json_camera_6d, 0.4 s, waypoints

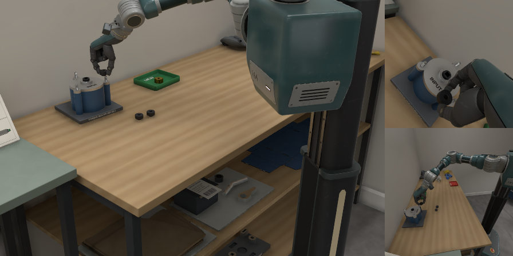R -283 -184 1629, -1 89 46, -89 -21 39, 11, tips 16 29 124, 16 65 126, 7 45 63, -10 43 56, -22 42 51. Base. Camera 731, 1 -89 -45
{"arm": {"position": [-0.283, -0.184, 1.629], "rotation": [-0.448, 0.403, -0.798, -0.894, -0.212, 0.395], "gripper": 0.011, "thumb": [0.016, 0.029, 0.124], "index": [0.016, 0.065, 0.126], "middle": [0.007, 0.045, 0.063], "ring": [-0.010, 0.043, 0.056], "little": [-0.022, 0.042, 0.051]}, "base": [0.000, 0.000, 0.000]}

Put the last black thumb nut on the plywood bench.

{"arm": {"position": [-0.226, -0.116, 1.614], "rotation": [-0.702, 0.319, -0.637, -0.713, -0.320, 0.625], "gripper": 0.000, "thumb": [0.017, 0.048, 0.118], "index": [0.019, 0.043, 0.118], "middle": [0.007, 0.045, 0.063], "ring": [-0.010, 0.043, 0.056], "little": [-0.021, 0.042, 0.051]}, "base": [0.000, 0.000, 0.000]}
